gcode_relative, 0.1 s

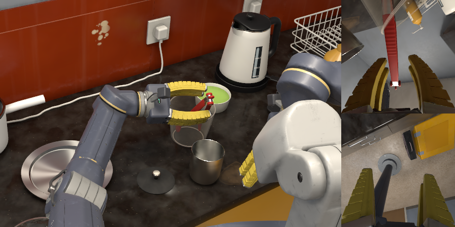R 429 -124 275, 0 0 -100, 6 -100 0, 110. L 801 -29 185, 16 -99 -6, 85 10 51, 53. Camera -364 216 1047, 79 -11 -61, -7 -99 9

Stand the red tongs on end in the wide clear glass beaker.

T2 G91 G1 X0.0 Y0.1 Z0.0 A0.0 B0.0 C0.0 S61.7
